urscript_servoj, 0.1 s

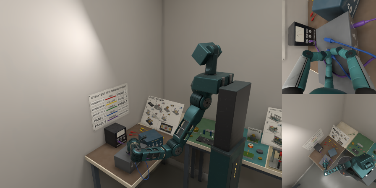R joints -73 29 77 -91 -105 -105, 395 323 114, 63 -38 -68, -58 36 -73, 1, tips 0 -2 143, 11 6 149, -11 6 149. Torso joints 632. Base. Camera -456 961 867, 72 -62 -31, -67 -75 -4
servoj([-1.2825, 0.5011, 1.3403, -1.5947, -1.8392, -1.8335])
rq_move(253)
set_thumb([0.000, -0.002, 0.143])
set_index([0.011, 0.006, 0.149])
set_middle([-0.011, 0.006, 0.149])
set_torso([0.632])
set_base([0.000, 0.000, 0.0000])

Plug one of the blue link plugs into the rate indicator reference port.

servoj([-1.2816, 0.5016, 1.3399, -1.5913, -1.8392, -1.8360])
rq_move(216)
set_thumb([0.000, 0.009, 0.136])
set_index([-0.022, -0.012, 0.120])
set_middle([0.021, -0.012, 0.120])
set_base([0.000, 0.000, -0.0002])
